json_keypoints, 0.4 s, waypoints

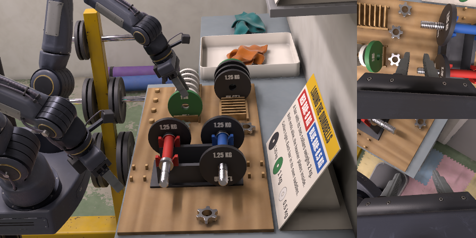R 327 -319 1072, 36 25 -90, 57 -82 -1, 69. L 476 183 1043, 43 0 -90, 1 -100 0, 29. Base. Camera 607 -1432 1853, -8 87 -49, 100 6 -7
{"right": {"points": [284.3, -349.4, 1179.8, 302.1, -282.5, 1072.2, 352.6, -355.2, 1071.8]}, "left": {"points": [424.1, 182.6, 1151.6, 476.1, 158.4, 1043.4, 475.8, 207.3, 1043.4]}, "base": [0.0, 0.0, 0.000]}

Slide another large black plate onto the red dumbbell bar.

{"right": {"points": [284.6, -349.0, 1179.9, 302.3, -282.2, 1072.3, 352.8, -354.9, 1071.9]}, "left": {"points": [491.0, 321.2, 1134.3, 543.4, 297.4, 1026.1, 543.0, 346.4, 1026.3]}, "base": [-0.1, 0.0, 0.000]}
